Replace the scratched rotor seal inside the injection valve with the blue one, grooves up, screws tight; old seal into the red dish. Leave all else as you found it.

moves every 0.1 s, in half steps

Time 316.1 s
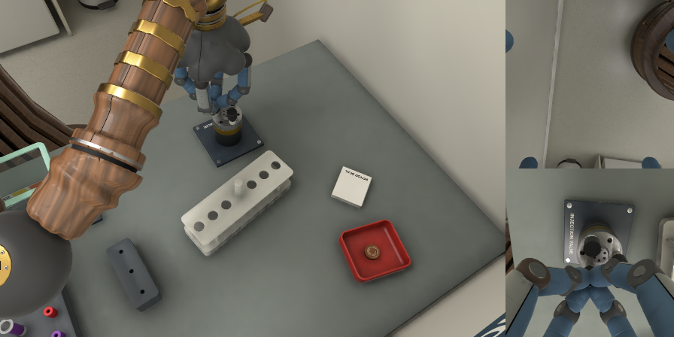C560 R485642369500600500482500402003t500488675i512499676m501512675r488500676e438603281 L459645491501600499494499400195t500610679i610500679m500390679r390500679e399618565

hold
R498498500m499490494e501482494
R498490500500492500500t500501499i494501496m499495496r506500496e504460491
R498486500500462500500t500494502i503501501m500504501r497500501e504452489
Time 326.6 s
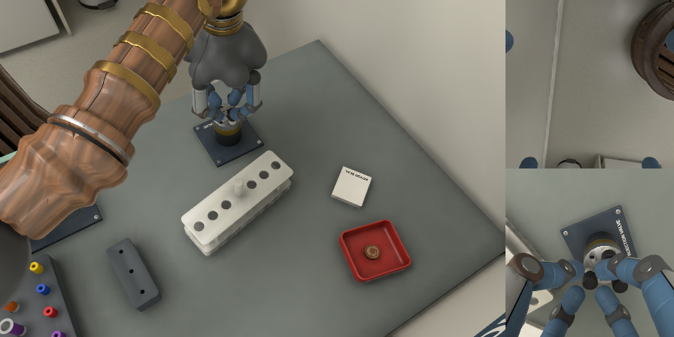C560 R490639364499600500553501585023t500478679i521500679m500522679r479500679e438582275 L459645491501600499494499400195t500610679i610500679m500390679r390500679e399618565

R498498498500408500500
R498500502500406500500e502498502
R497500507500404500500
R498498511500404500500
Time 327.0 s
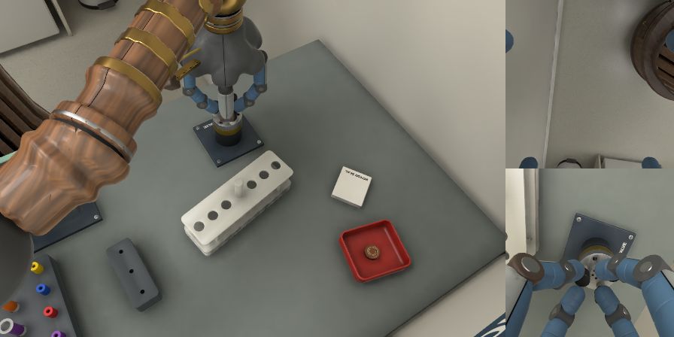C560 R490639365499600499483500599023t500478679i521500679m500522679r479500679e438581276 L459645491501600499494499400195t500610679i610500679m500390679r390500679e399618565

R499498516500402500500e510500512
R498500521500402500500e513496516
R496500523500404498500e513496516
R496498523502404500500e513496516
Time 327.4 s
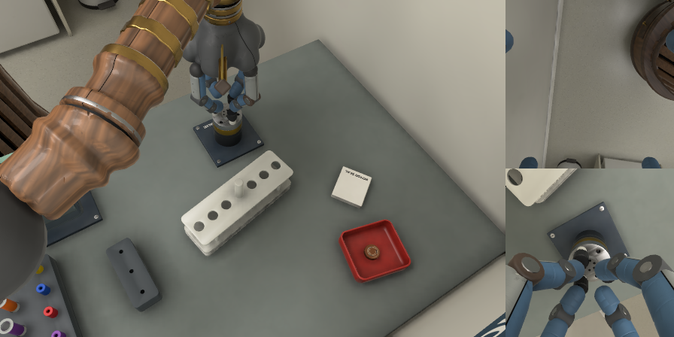C560 R490640370500600499421501561023t500478679i521500679m500522679r479500679e441581279 L459645491500600499494499400195t500610679i610500679m500390679r390500679e399618565

R500496520502404500500e513500518
R505498515500404500500e513500518
R506498511500406500500e511498514
R507500507502408500500e505500507
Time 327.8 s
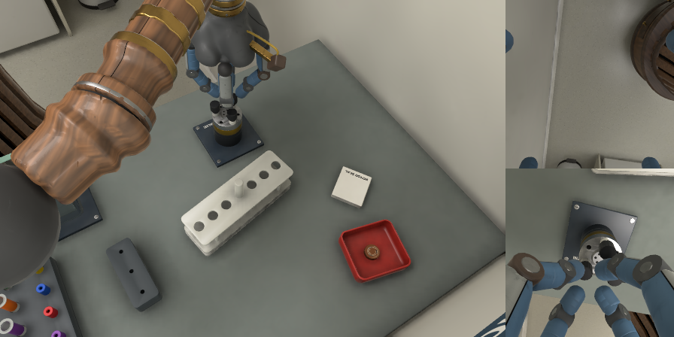C560 R491639374500600499400500493023t500478679i521500679m500522679r479500679e443580282 L459645491500600499494499400195t500610679i610500679m500390679r390500679e399618565

R507498503502408498500e503500504
R504500499500406498500
R502500498500406500500e503500504
R500502498500412500500
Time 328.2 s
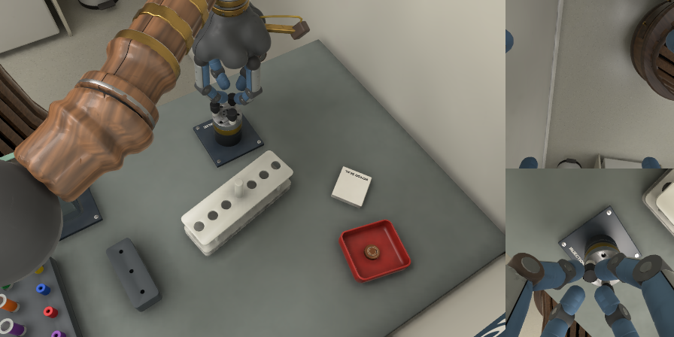C560 R493640374500600500429500430023t500478679i521500679m500522679r479500679e444580283 L459645491501600499494499400195t500610679i610500679m500390679r390500679e399618565

R497510496500444500500
R497518496502478500500
R498512498
hold
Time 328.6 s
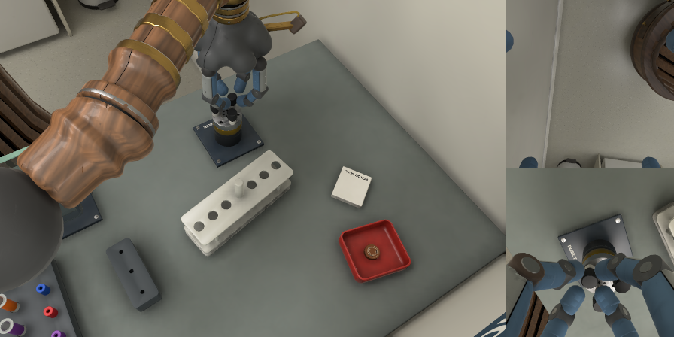C560 R493642374500600500442500418023t500478679i521500679m500522679r479500679e443582282 L459645491501600499494499400195t500610679i610500679m500390679r390500679e399618565

hold
hold
Rt500505500i495500500m500495500r505500500
hold
Rt500505500i495500500m500495500r505500500
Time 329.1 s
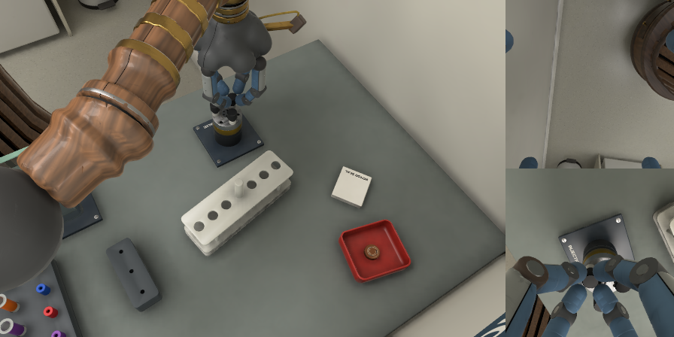C560 R493642374500600500442500418016t500482679i518500679m500518679r482500679e443582282 L459645491501600499494499400195t500610679i610500679m500390679r390500679e399618565

Rt500502499i495500498m500496498r504500498
Rt500505496i491500494m500491494r508500494
Rt500506496i489500493m500489493r510500494
R498500498500518500500t500506496
R498498498500556500500i489500494r509500495e503498504
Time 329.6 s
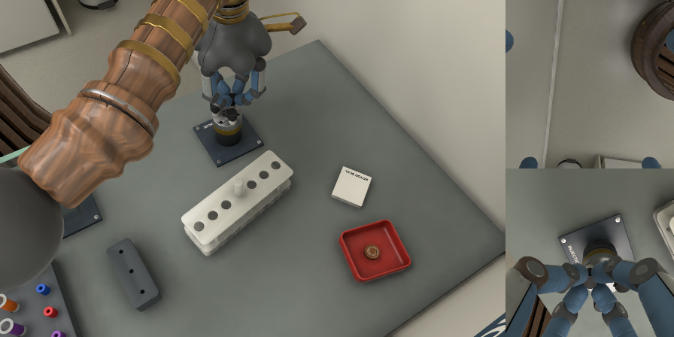C560 R493643374500600500438500422013t500484678i517499678m500517678r484500677e443582282 L459645491500600499494499400195t500610679i610500679m500390679r390500679e399618565

R498498498500584500500t500506496i488501493m500489494r510500494
R498498498500594500500t500508496i486501492m500488493r512500493
R498498498500594500500t500509495i485501491m499486492r513500492e503502504
R498498498500594500500i484501490r514500492
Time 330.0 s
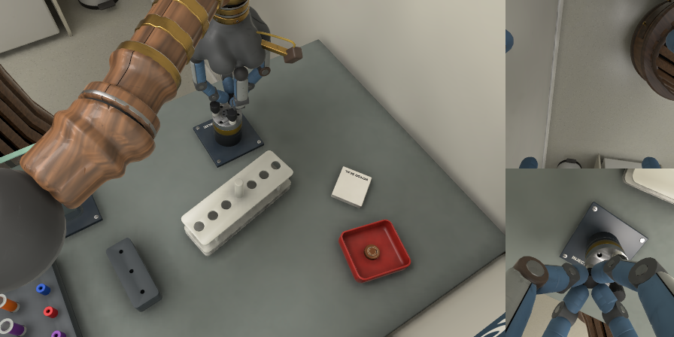C560 R493643374500600500402500478012t500484677i517499678m500516678r485500677e443582282 L459645491500600499494499400195t500610679i610500679m500390679r390500679e399618565

R498498498500594500500i484501491
R498498498500594500500e503502504
R498498498500594500500m500486492
R498498498500594500500
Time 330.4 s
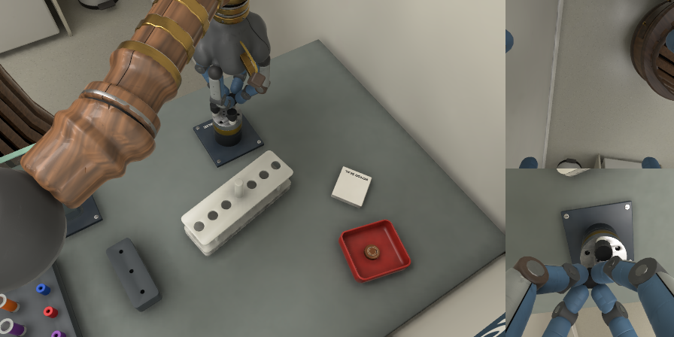C560 R493643374500600500412500548012t500484677i516499678m500516677r485500677e443583282 L459645491501600499494499400195t500610679i610500679m500390679r390500679e399618565

R498498498500594500500e503506506
R498498498500594500500
R498498498500594500500e503506506
R498498498500594500500
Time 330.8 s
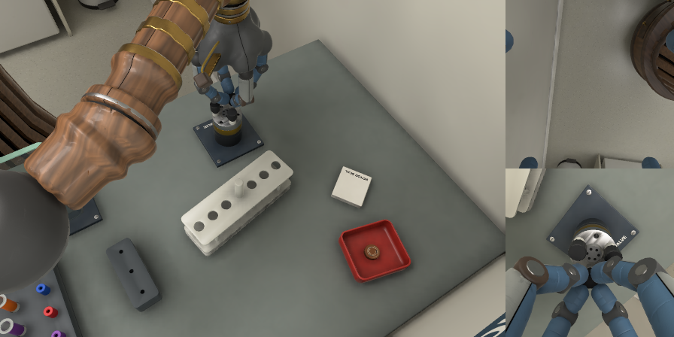C560 R493643374500600500465500594012t500484677i516499678m500516677r485500677e443584283 L459645491500600499494499400195t500610679i610500679m500390679r390500679e399618565

R496498499500592500500e503506506
R496498499500592500500t500509495i484502491r513499493
R498498498500594500500e503506506
R498498498500594500500t500507496i488502493m499490494r510499494
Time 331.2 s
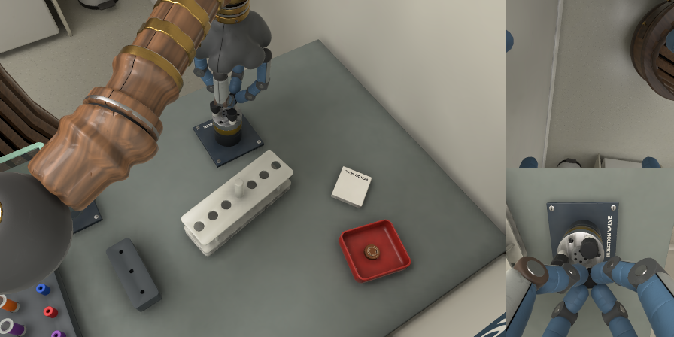C560 R493643374500600499535501594012t500484677i516499678m500516677r485500677e444586283 L459645491500600499494499400195t500610679i610500679m500390679r390500679e399618565

R498498498502594500500t500505498i491502495m499493496r507499496e500506502
R498498498502594500500t500502499i495502497m499496498r503499498
R498498498500594500500e500506500
R498502498500594500500m499497499
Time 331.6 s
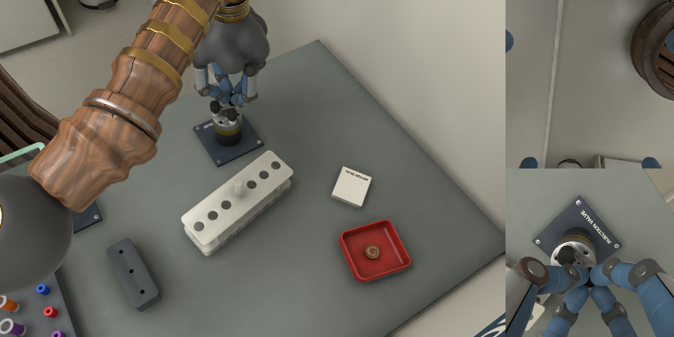C560 R493642374500600500588500548009t500485677i514500676m500515677r485500676e443587283 L459645491501600499494499400195t500610679i610500679m500390679r390500679e399618565

R498504498500594500500i498501499r503498499
R498504498502594500500e501512504
R497504496502594500500i500501500
R495504497500594502500i498500500m500498499r503499499e501512504
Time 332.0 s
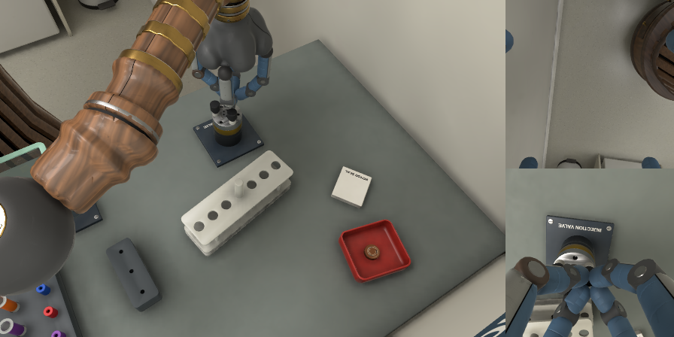C560 R493642374500600500598500478007t500486676i513500676m500513676r487501676e443589283 L459645491500600499494499400195t500610679i610500679m500390679r390500679e399618565

R496504499500594502500t500501500i497500499m500497498r503499499
R498506498500594500500e501514504
R498506498500594500500t500502499i497501498m499496498r504499498
R496506499500594500500i496502498m499495498r505498498e501514504
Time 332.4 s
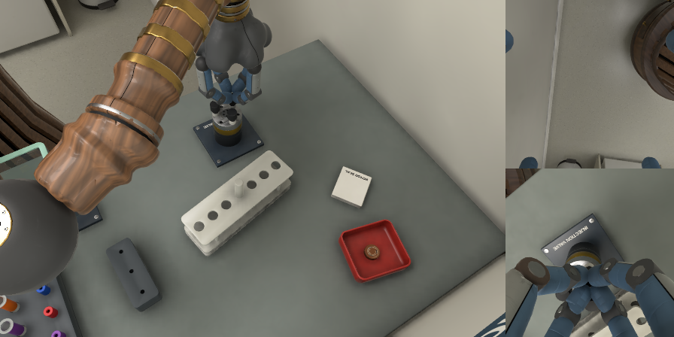C560 R493642374500600500559500419007t500486677i512498676m502513676r487503676e443591284 L459645491501600499494499400195t500610679i610500679m500390679r390500679e399618565

R498506498500594500500t500504498i494502497m498494497r506497497
R498504498500594500500t500504498i493502497m498493497r507497497e498518502
R496506499502590500500i492502496m498493496r508497496
R496506501500558500500t500505497i491502495m498492495r509497495
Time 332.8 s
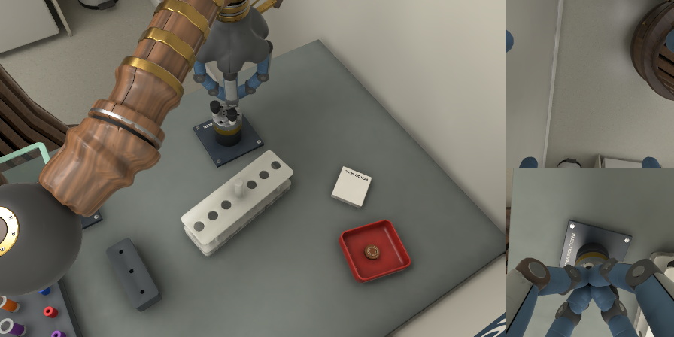C560 R493642373500600500492500400005t500487676i512497676m503512676r488503676e443594284 L459645491501600499494499400195t500610679i610500679m500390679r390500679e399618565

R498506500500520500500t500506497i490503494m497490494r510497494e503500504
Rt500506496i489503493m497489493r511496493
R496506499500500500500
hold
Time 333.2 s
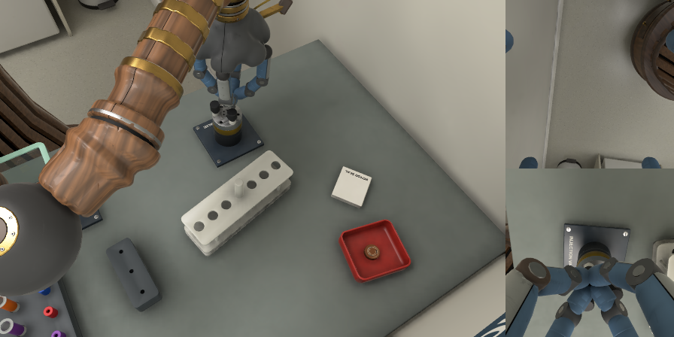C560 R493642373500600500483500401004t500488675i512497675m503512675r488503676e443593284 L459645491501600499494499400195t500610679i610500679m500390679r390500679e399618565

hold
R498498500e502494502
R498490500500492500500t500502499i493503496m497494496r507497496e504468497
R498486500502462500500t500496501i501502500m498502500r499497500e503456495
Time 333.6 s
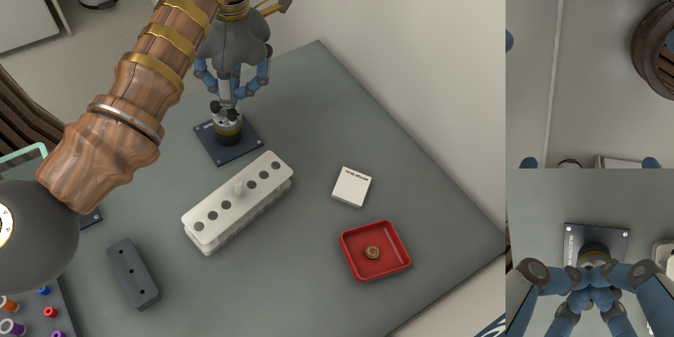C560 R493641374500600500489500401003t500488675i512499675m501511675r488501676e443590284 L459645491500600499494499400195t500610679i610500679m500390679r390500679e399618565

R496486501502430500500t500491503i508501503m498509503r492498502e501468496
R493492497500414500500t500491504i510501504m499510504r490499504e499486496
R489496494500406500500t500494503r492500503e497494494
R482498491500404500500t500498501e492498487
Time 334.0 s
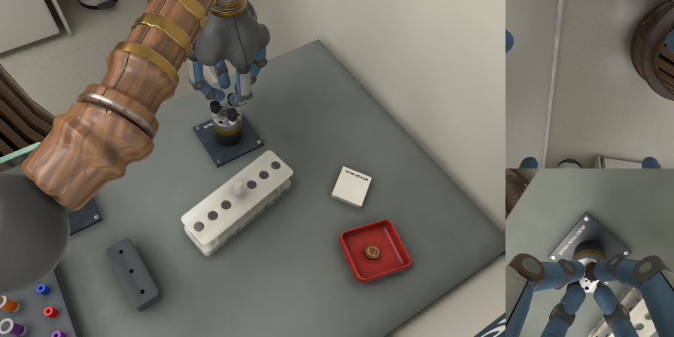C560 R491639373500600500553500415022t500479679i521500679m500521679r479500679e443585282 L459645491501600499494499400195t500610679i610500679m500390679r390500679e399618565

R474498489500402500500e489502486
R469498485500402500500e487500482
R471500485500402500500e487498482
R475500486500404502500e489498486
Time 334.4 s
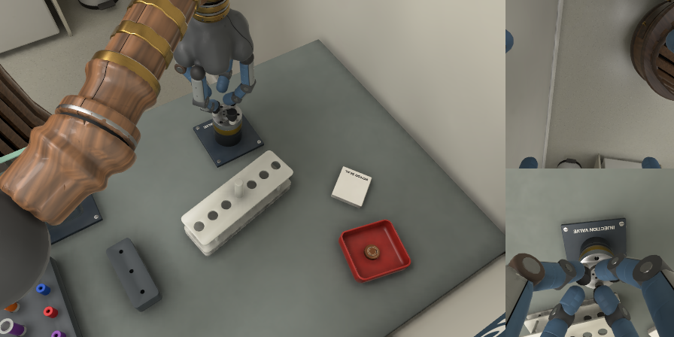C560 R485640371500600500596500474022t500479679i521500679m500521679r478500679e440585278 L459645491501600499494499400195t500610679i610500679m500390679r390500679e399618565

R477498488500404502500e490504488
R484498489500404500500e492502491
R486500492500406500500e495498493
R491500496500406500500e500496500
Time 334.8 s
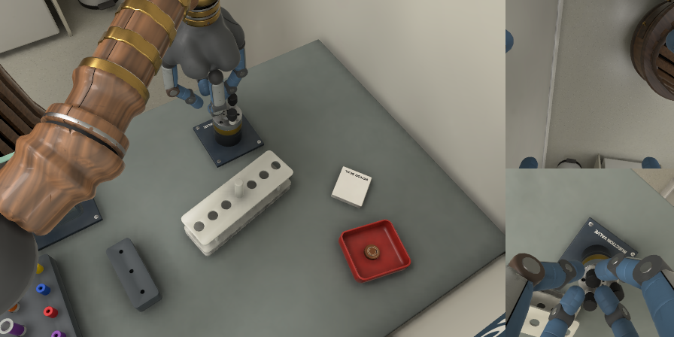C560 R482640369500600500590500544022t500479679i521500679m500521679r478500679e438585276 L459645491501600499494499400195t500610679i610500679m500390679r390500679e399618565

R495498497500406500500e500498500
R498498498498406500500
R498498498498406500500
R498500498500408500500e503500504
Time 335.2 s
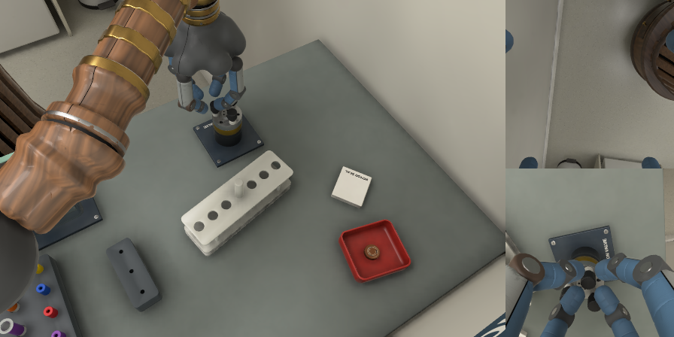C560 R482639369500600500538501592022t500479679i521500679m500521679r478500679e438584276 L459645491500600499494499400195t500610679i610500679m500390679r390500679e399618565

R498500498500408500500
R498498498500406500500e502492502
R498498498500406500500
R498498498500406500500
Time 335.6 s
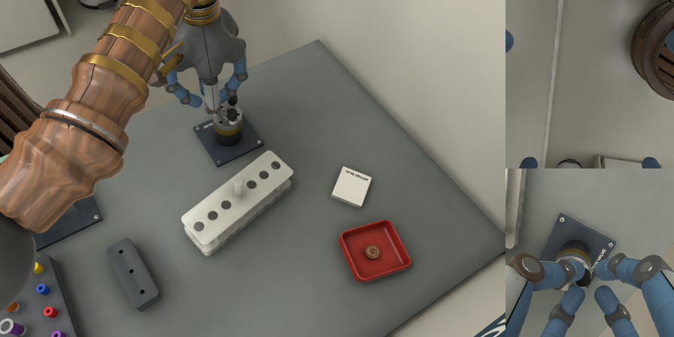C560 R482639369499600500468500595022t500479679i521500679m500521679r478500679e438583276 L459645491501600499494499400195t500610679i610500679m500390679r390500679e399618565

R498500498500406500500e503498504
R498500498500406500500
R498498498500406500500e500496498
R498498498500408500500
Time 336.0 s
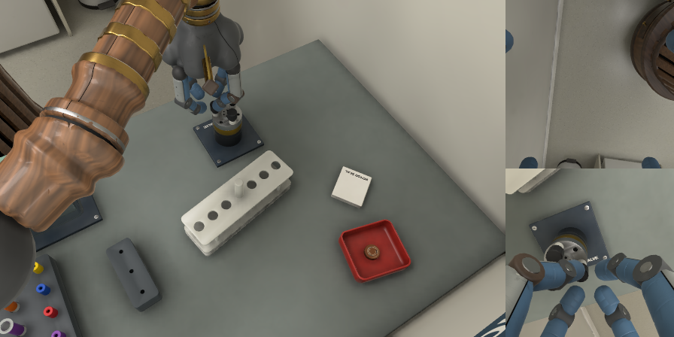C560 R482639369500600499413500550022t500479679i521500679m500521679r478500679e438583276 L459645491500600499494499400195t500610679i610500679m500390679r390500679e399618565

R502498500500408498500
R506500501502406500500e503500504
R508500499502406500500
R506498499500408500500
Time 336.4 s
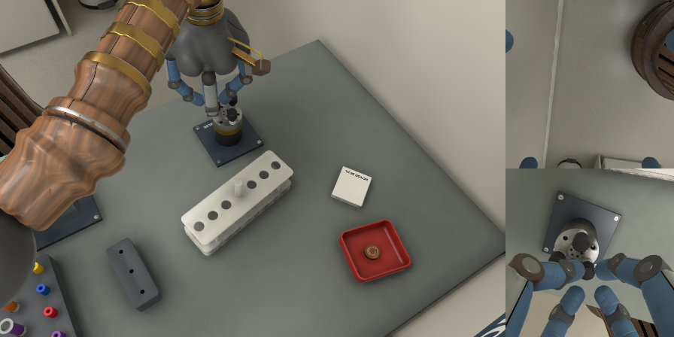C560 R484640369500600500402500481022t500479679i521500679m500521679r478500679e438582276 L459645491500600499494499400195t500610679i610500679m500390679r390500679e399618565

R506498499500410498500e505498507
R502500500500410498500
R498502498500408500500e500496498
R498506498500428500500
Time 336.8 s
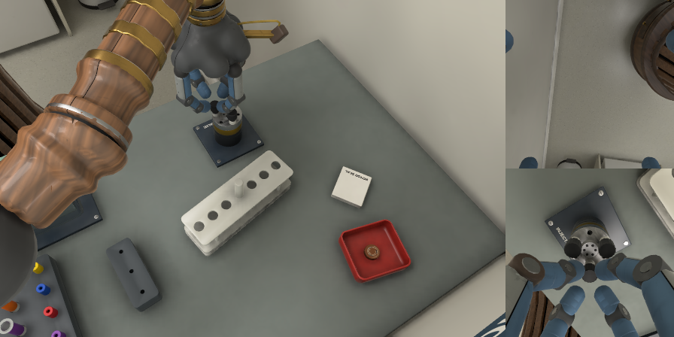C560 R485640369500600499435500424022t500479679i521500679m500521679r478500679e439582276 L459645491501600499494499400195t500610679i610500679m500390679r390500679e399618565

R500514498502466500500
R498516500
R498508498500500500500
hold
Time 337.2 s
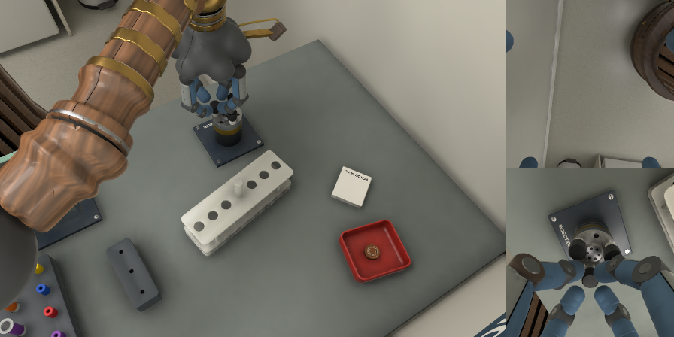C560 R485642369501600500442500418022t500479679i519500678m500521679r478500679e438583276 L459645491501600499494499400195t500610679i610500679m500390679r390500679e399618565

hold
Rt500503500i500500501m500497500r503500500
Rt500505500i497500501m500495500r505500500
Rt500505500r505500500
Rt500502499i499500499m500497498r503500498
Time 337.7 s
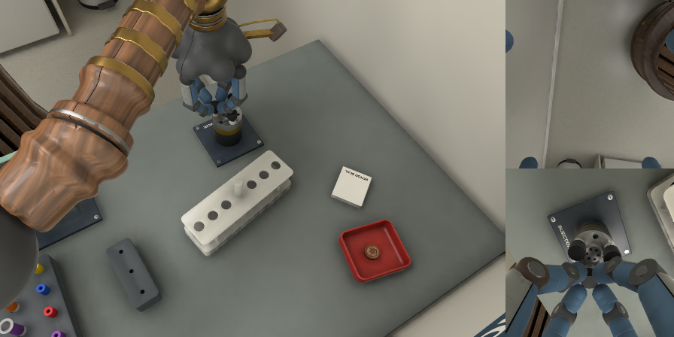C560 R485642369501600500442500418016t500483679i517500679m500518679r482500679e438583276 L459645491500600499494499400195t500610679i610500679m500390679r390500679e399618565

Rt500505496i493500495m500491494r509500494
Rt500509494i487500492m500486491r514500491
R498498498500506500500t500508495m500488493r512500493
R498498498500540500500
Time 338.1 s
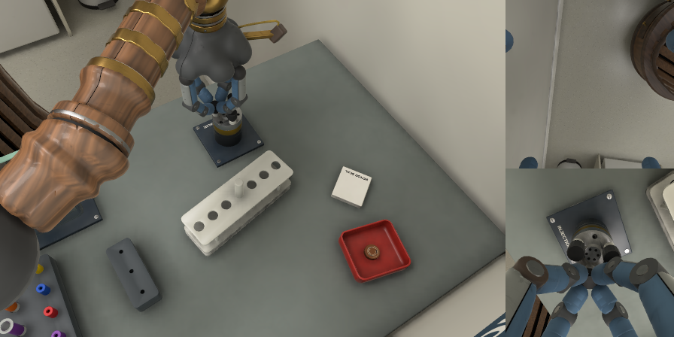C560 R485643369500600500437500422013t500484677i516500677m500516677r483500677e438583276 L459645491500600499494499400195t500610679i610500679m500390679r390500679e399618565

R498498498500576500500m500488494e500506500
R498498498500592500500t500508495i487500493m500487493r513500493
R498498498500594500500t500509495i486500492m500486492r514500492e503502504
R498498500500594500500t500506497i491500495m500491495r509500495
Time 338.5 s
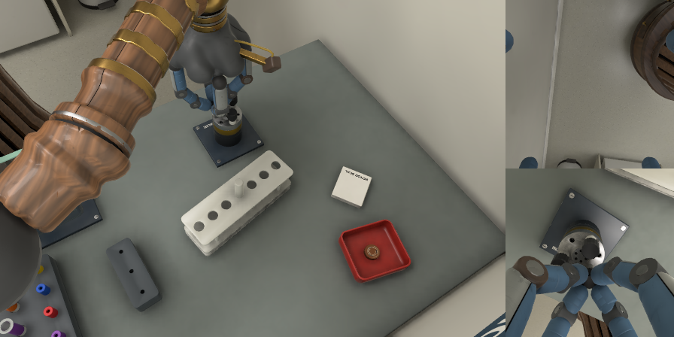C560 R485642369500600499402500480012t500484677i515500677m500516677r484500677e439584276 L459645491500600499494499400195t500610679i610500679m500390679r390500679e399618565

R498498500500594498500t500502499i497500498m500497498r503500498
R498498498500594498500e500508500
R498500498500594500500i496500498r503499499
R498500498500594500500e503504504
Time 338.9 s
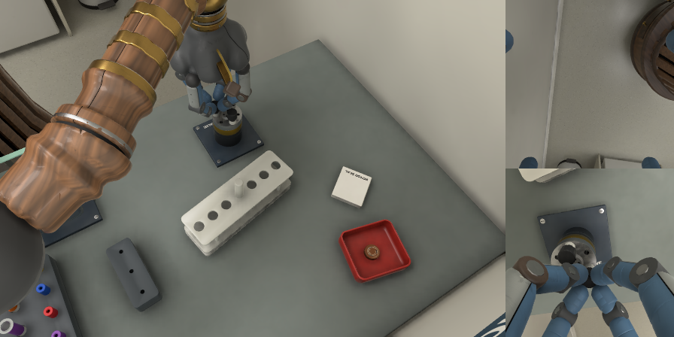C560 R485642369500600499413500549012t500484677i515499677m501516677r484501677e439586277 L459645491501600499494499400195t500610679i610500679m500390679r390500679e399618565

R498500498500594500500i497501499m499497499
R498500498500592500500e500508500
R498502498500592500500m499498499r503498498
R498502498500594500500e500506500
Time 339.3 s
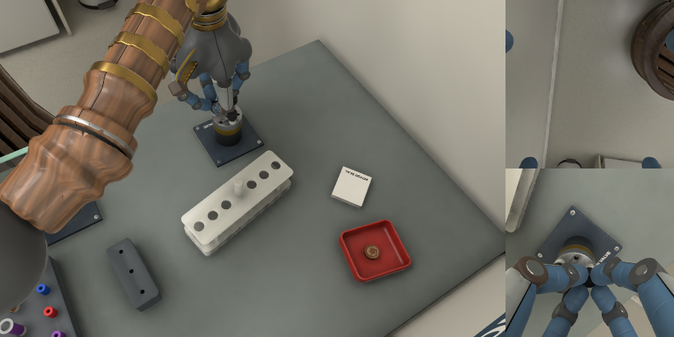C560 R485642369500600499466501594011t500484677i515500677m500515677r484500677e439587277 L459645491501600499494499400195t500610679i610500679m500390679r390500679e399618565

R498502498500594500500
R498500498500594500500
R498500498500594500500r502499499e500506500
R498502498500594500500
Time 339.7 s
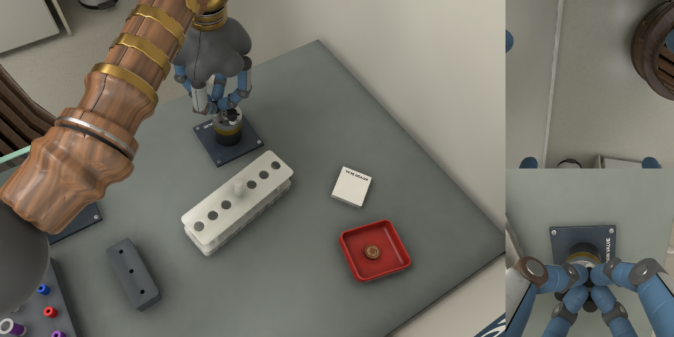C560 R485642369500600499537501593011t500484677i515500677m500515677r485500677e439588277 L459645491500600499494499400195t500610679i610500679m500390679r390500679e399618565

R498502498500594500500i497501498
R498502498502594500500e501510504
R498502498502594500500i497502498
R498502498500594500500
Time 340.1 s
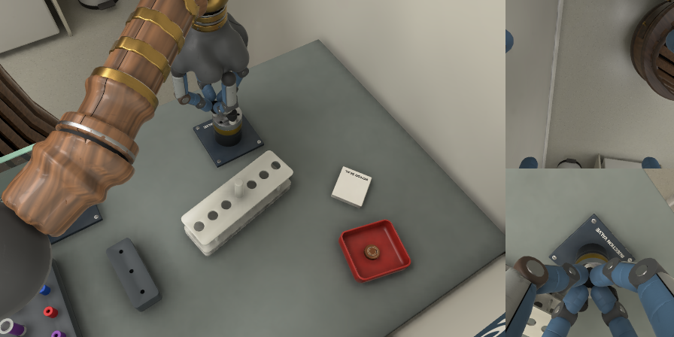C560 R485642369500600500589500546011t500484677i514500676m500515676r485500677e439590277 L459645491501600499494499400195t500610679i610500679m500390679r390500679e399618565

R498502498500594500500e500508502
R498502498500594500500r502498499
R497502496500594500500i499501500m499499500
R497504496500594500500e498516500
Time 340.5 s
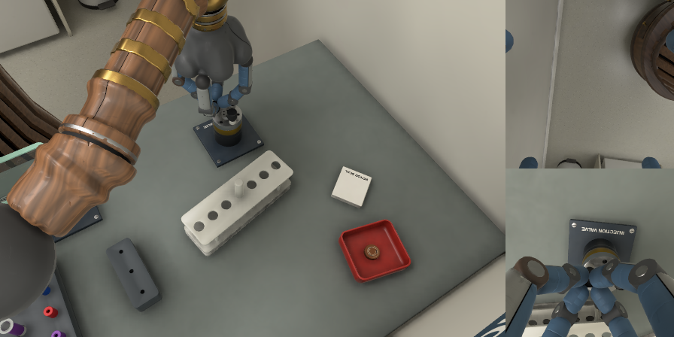C560 R485642369500600500597500476009t500485676i513500675m500514676r485500676e439592278 L459645491501600499494499400195t500610679i610500679m500390679r390500679e399618565

R498504498502594500500
R498504498500594500500e501514504
R498504498500594500500m498499500
R498504498500594500500e498514500
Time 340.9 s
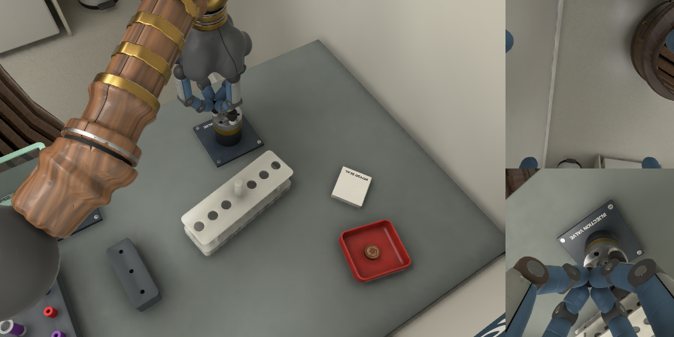C560 R485642369500600500557500418009t500485676i512500675m500514676r485500676e439594278 L459645491501600499494499400195t500610679i610500679m500390679r390500679e399618565

R496504499500594500500t500501500
R496504499500592500500
R496504499500592500500t500501499m499498499e498518502
R498504498500572500500t500501499i500502500
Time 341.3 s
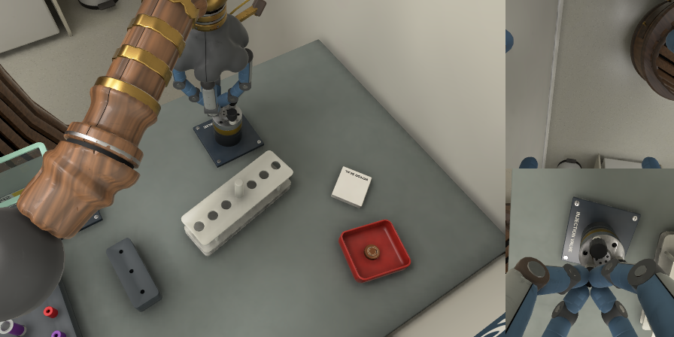C560 R485642369500600500492500400008t500486676i512500675m501514676r486499676e438597279 L459645491500600499494499400195t500610679i610500679m500390679r390500679e399618565

R498504498500536500500i499500500m499497499r502501500
hold
hold
R496498499r503500499e502486498
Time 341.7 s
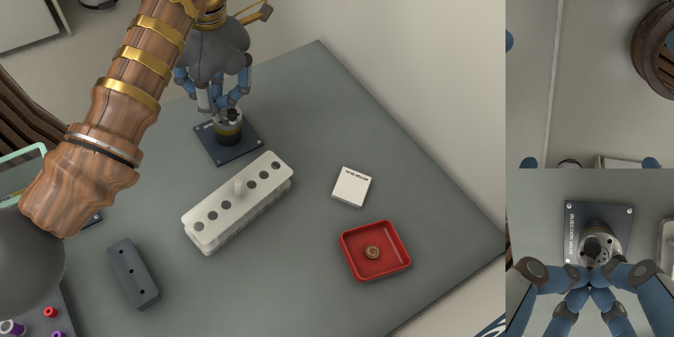C560 R485642369500600500482500402007t500486676i513500675m501514676r487500676e439598279 L459645491501600499494499400195t500610679i610500679m500390679r390500679e399618565

R498490498500492500500t500499501i501500501m499500500r500500499e503462491
R498488498502462500500t500495502i505500502m499505501r495500502e500454488
R498488498502432500500t500493503i508500503m500508503r492500503e501470496
R496492499500418500500t500494502r492500503e502488500
